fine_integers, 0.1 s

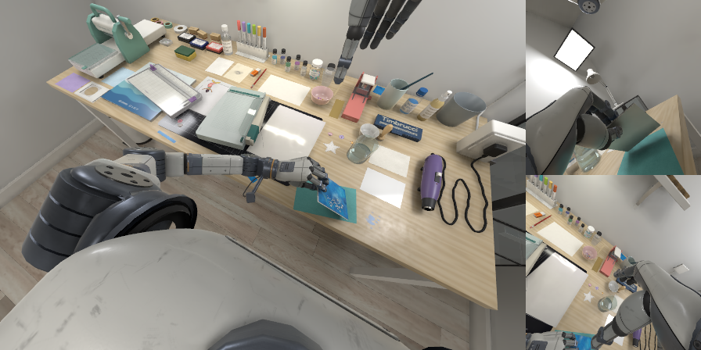R 440 49 1148, 0 0 -100, 100 0 0, 96, tips 15 -12 123, 21 106 124, 4 106 125, -13 107 122, -28 104 102. L 353 -23 846, 20 -82 -54, -15 52 -84, 0, tips 15 -40 124, 21 -54 126, 4 -53 125, -12 -50 122, -27 -51 109. Camera 96 30 1318, 40 22 -89, 48 -88 0
44049,4905,114754,22233,22194,-4,9600,1492,-1201,12307,2112,10563,12425,394,10631,12533,-1256,10666,12163,-2816,10434,10224,35258,-2348,84574,-3539,26420,-14545,0,1531,-3982,12364,2120,-5403,12573,396,-5307,12462,-1214,-5001,12166,-2718,-5128,10943

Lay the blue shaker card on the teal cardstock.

44017,4920,114761,22235,22200,2,9600,1492,-1200,12307,2112,10562,12425,393,10631,12533,-1256,10666,12164,-2816,10434,10224,35140,-2535,82672,-3584,26406,-14513,0,1447,-4910,12054,2029,-4359,12166,407,-5159,12388,-1172,-4746,12049,-2711,-5124,10943
